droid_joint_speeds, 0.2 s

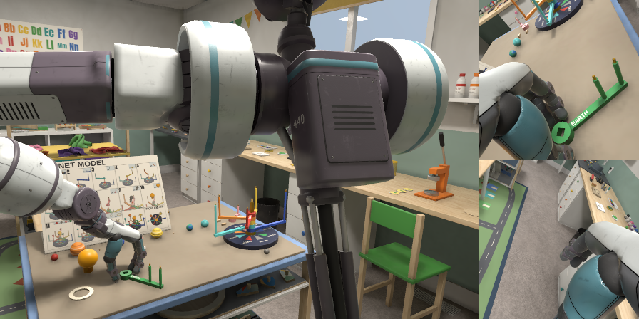R joints 98 54 -62 82 -117 70 -155, 885 -410 351, 1 0 -100, 100 0 1, 119, tips 21 -14 152, 30 130 154, 6 130 155. L joints 81 93 -104 129 70 -19 -15, 385 351 29, -1 -1 -100, -62 79 0, 38, tips 21 -28 153, 34 -87 155, 9 -86 154. Torso joints 485. Camera -546 316 536, 94 -29 -20, -29 -96 3

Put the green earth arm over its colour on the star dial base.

[0.00, -0.02, -0.01, -0.03, -0.01, 0.00, -0.01, 0.00, 0.000, 0.000, 0.000, 0.000, 0.000, 0.000, 0.000, 0.000, 0.000, 0.00, -0.01, 0.00, -0.02, 0.02, 0.00, -0.02, 0.84, 0.000, -0.010, 0.000, 0.000, 0.015, 0.000, 0.000, 0.010, 0.000, 0.000]
